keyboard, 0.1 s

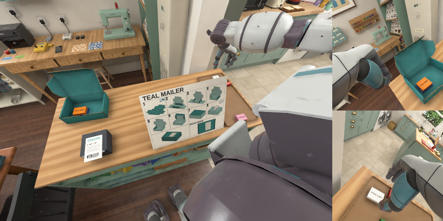R 373 505 711, 0 100 -1, 94 1 33, 70, tips 21 13 153, 30 103 155, 6 104 154. L -673 366 361, 18 97 17, -4 18 -98, 0, tips 15 -53 152, 26 -62 154, 9 -56 78. Base. Head -36 56. Camera 647, 0 83 56, 100 0 0

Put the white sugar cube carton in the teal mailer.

R> d2 f15 w1
